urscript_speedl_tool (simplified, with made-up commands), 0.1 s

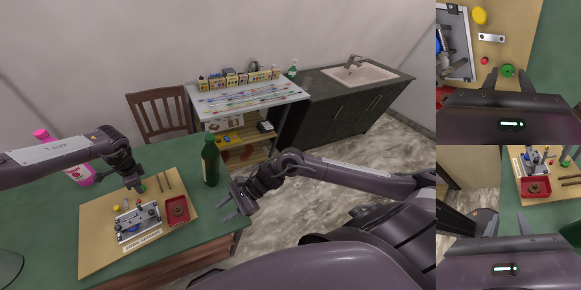R 14 572 215, -70 64 -30, -39 0 92, 40. L -324 624 346, 0 100 0, -49 0 87, 45. Base. Camera 664, 0 73 68, 100 0 0

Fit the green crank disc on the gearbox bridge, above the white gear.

right: speedl(in_tool([0.000, 0.000, 0.000, 0.00, 0.00, 0.00]), a=5)
right: rq_move(162)
left: speedl(in_tool([-0.006, -0.007, 0.039, 0.00, 0.00, 0.17]), a=5)
left: rq_move(150)
set_base([0.000, 0.000, 0.00])
